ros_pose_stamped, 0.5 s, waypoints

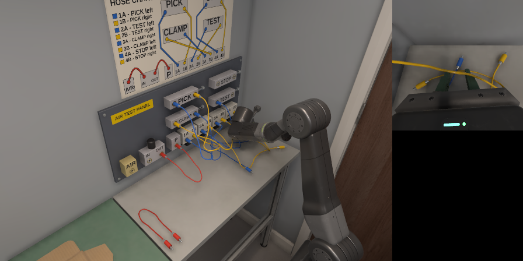R 586 -303 40, 7 -61 -79, -99 -11 0, 35. Base. Camera 33 640 804, 58 -58 -57, -70 -71 0
pose: {position: {x: 0.5861, y: -0.3029, z: 0.0403}, orientation: {x: 0.703, y: -0.631, z: 0.245, w: 0.217}}
gripper: {position: 0.0354}
base: {forward: 0.0000, left: 0.0000, turn_left: 0.000}

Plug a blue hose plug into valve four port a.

pose: {position: {x: 0.5847, y: -0.3397, z: 0.0153}, orientation: {x: 0.663, y: -0.674, z: 0.229, w: 0.231}}
gripper: {position: 0.0324}
base: {forward: -0.0001, left: 0.0000, turn_left: 0.000}
